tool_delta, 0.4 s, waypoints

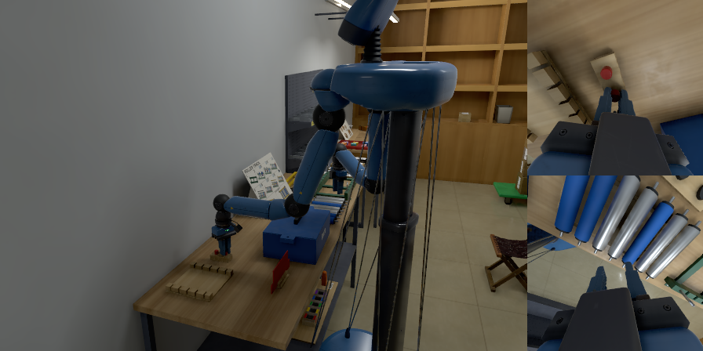R 383 707 1971, 0 100 1, -33 -1 94, 36. L -185 806 1502, 0 100 0, 77 0 63, 16. Base. Camera 1700, -1 30 95, 100 2 0

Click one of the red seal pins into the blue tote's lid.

R500500500 L498512384502503500484 B500500500
